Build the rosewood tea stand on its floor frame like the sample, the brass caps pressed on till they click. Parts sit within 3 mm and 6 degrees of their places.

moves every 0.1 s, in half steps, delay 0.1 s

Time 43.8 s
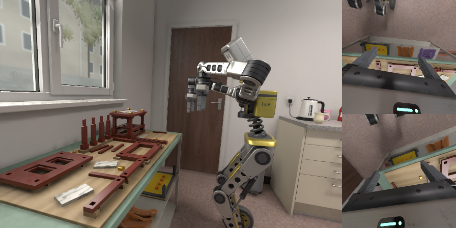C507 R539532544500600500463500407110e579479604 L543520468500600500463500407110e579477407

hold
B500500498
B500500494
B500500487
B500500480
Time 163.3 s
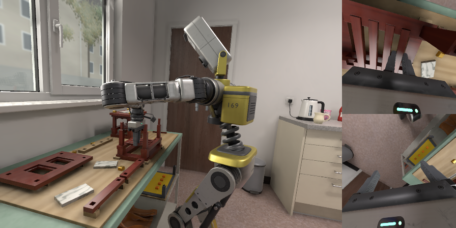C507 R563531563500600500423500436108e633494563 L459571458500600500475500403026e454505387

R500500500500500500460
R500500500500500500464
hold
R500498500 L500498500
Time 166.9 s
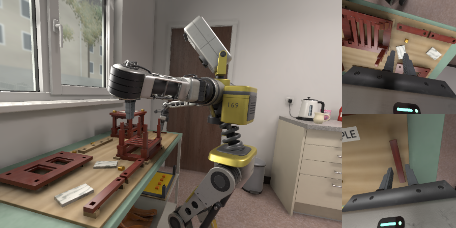C507 R485581592483598502513500599032e560512565 L456531431500600500475500403022e470494362

R500516500
R500510500
hold
hold
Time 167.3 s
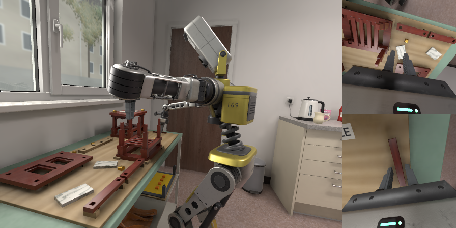C507 R485585592483598502513500599032e559514564 L456531431500600500475500403022e470494362

hold
R500500500500500500468
hold
hold
hold
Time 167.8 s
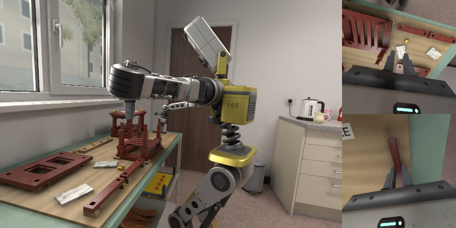C507 R485585592483598502513500599017e559514564 L456531431500600500475500403022e470494362

R500492500
R500476500
R498450499
R498424499
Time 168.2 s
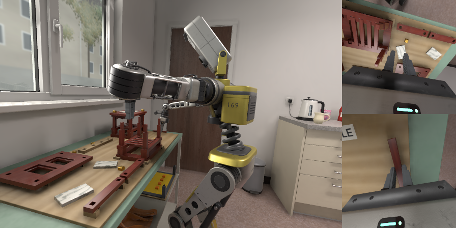C507 R485582592483598502513500599017e560513565 L456531431500600500475500403022e470494362

R498404487
R496388470e516442516
R493388446500502500500e516438513
R491396422e505446507
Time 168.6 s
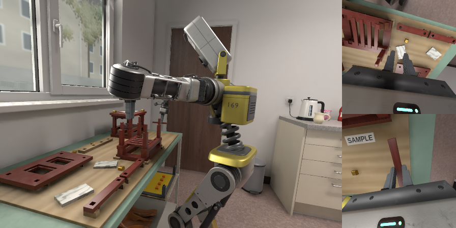C507 R484561587482598503514500599017e563504568 L456531431500600500475500403022e470494362

R488412402498504499500
R487422392498504499500
R486434385
R484442381500502500500
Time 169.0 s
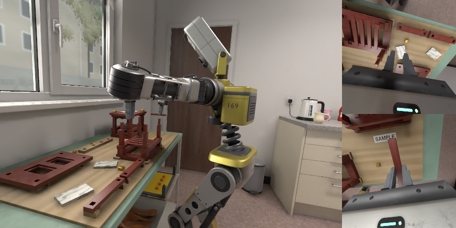C507 R481542566482598503516500599017e563494569 L456531431500600500475500403022e470495363

R484452377500504500500
R483458374498504499500
R482466371498504499500
R483474369500504500500
